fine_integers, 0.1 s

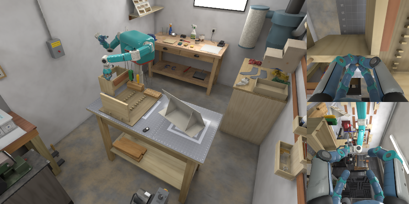R 300 -228 1383, 15 99 -1, 71 -10 69, 55, tips 0 -35 123, 34 0 123, 0 34 123, -34 0 123. L 542 213 1168, 2 -1 -100, -88 48 -2, 1, tips 0 6 123, 7 0 122, 0 -9 123, -7 0 122. Base. Camera 1223 1672 2123, -52 -58 -63, -75 67 0
30045,-22822,138274,-8969,-17431,-18325,5543,0,-3461,12299,3435,0,12287,0,3422,12325,-3426,0,12293,54241,21337,116846,-16001,26920,-233,149,0,609,12282,745,0,12198,0,-881,12297,-724,0,12225,0,0,0

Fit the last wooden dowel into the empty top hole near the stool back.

30282,-22804,138240,-8981,-17423,-18311,5555,0,-3471,12298,3444,0,12283,0,3441,12323,-3444,0,12292,54281,21337,116120,-16016,26992,-126,0,0,206,12031,95,0,11848,0,-133,11898,-23,0,11874,7,2,3
